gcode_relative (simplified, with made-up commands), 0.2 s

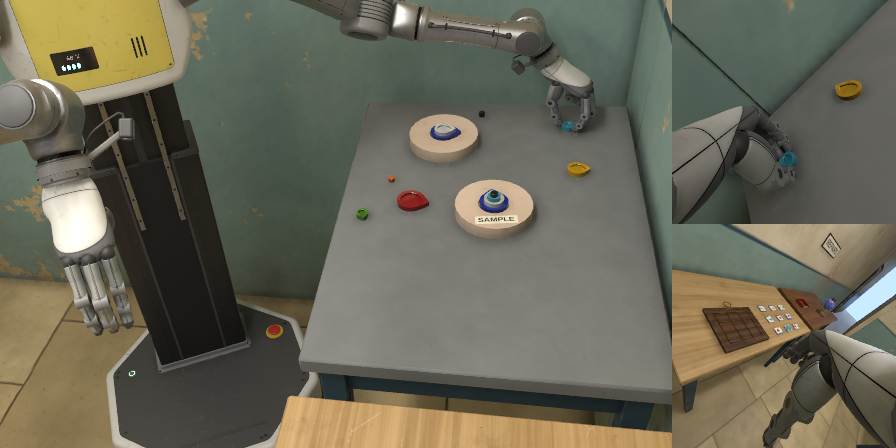R 560 -45 316, 0 0 -100, 100 0 0, 104, tips 9 -10 133, 25 112 135, 7 113 135, -11 113 131. L 97 911 16, 0 0 -100, -66 -75 0, 18, tips 16 -34 133, 26 -69 135, 7 -68 134, -11 -45 62. Base. Camera 1315 80 984, -74 17 -65, 30 95 -9

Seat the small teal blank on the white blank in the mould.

T2 G91 G1 X0.1 Y0.2 Z0.4 A0.0 B0.0 C0.0 S3.9
T2 M100 (ring) 0.0 -1.5 -1.3
